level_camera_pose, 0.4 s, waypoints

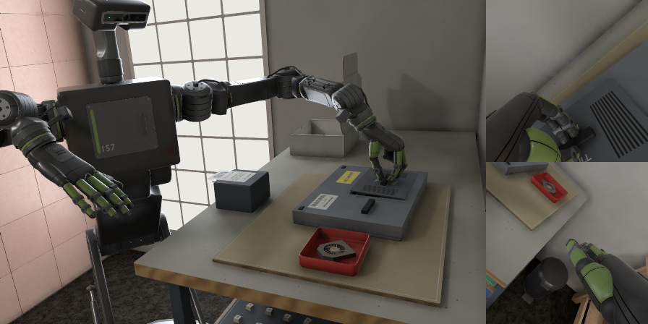R -322 286 706, -4 100 1, 94 4 -35, 29, tips 55 104 74, 27 143 97, 5 153 102, -17 145 98, -39 120 88. L 339 368 1006, -1 100 -1, -86 0 51, 9, tips 15 -36 124, 24 -59 125, 7 -59 125, -10 -43 56, -22 -42 51. Base. Camera 1290, -2 29 96, 100 8 0
R420572426496600501594504465029t500500500i500500500m500500500r500500500l500500500 L585592501499600499414500551009t500500500i500500500m500500500r500500500l500500500 B500500500

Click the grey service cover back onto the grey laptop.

Rl500502497 L584593501500600499414501551000t501481493i498509497m499508496l501501501
